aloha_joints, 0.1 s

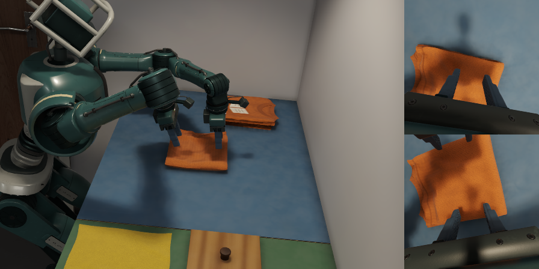R joints 126 22 -114 124 -88 66 112, 383 -47 878, 34 2 -94, -21 -97 -10, 46. L joints 93 -5 -81 62 79 -99 -126, 518 -72 882, 14 7 -99, -21 -97 -10, 46. Torso joints 252. Base. Camera 202 -1388 1708, 16 84 -51, 99 -15 8
[1.614, -0.094, -1.421, 1.085, 1.378, -1.728, -2.203, 0.42, 2.194, 0.381, -1.994, 2.173, -1.536, 1.147, 1.963, 0.42, 0.252, 0.000, 0.000, 0.000]

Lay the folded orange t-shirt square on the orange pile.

[1.624, -0.184, -1.440, 1.015, 1.354, -1.728, -2.190, 0.38, 2.226, 0.478, -2.041, 2.271, -1.602, 1.117, 1.991, 0.38, 0.253, 0.000, 0.000, 0.000]
